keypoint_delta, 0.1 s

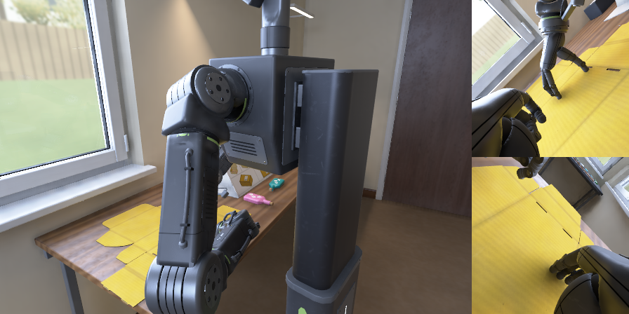R -159 538 874, -6 100 3, -63 -1 -78, 78, tips 13 -5 104, 18 86 105, 3 86 105, -11 86 102, -23 84 88. L -86 508 718, -22 95 21, 68 31 -66, 31, tips 13 -9 91, 13 -70 91, 5 -37 62, -8 -33 56, -18 -33 50. Base. Camera 552, 0 29 96, 100 1 0

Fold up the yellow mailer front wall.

R501512498498498494518504516t497503500i500500500m504493503l500501500 L507508494498498503504501497t500500500m501500500r500500499l501500500 B500500500
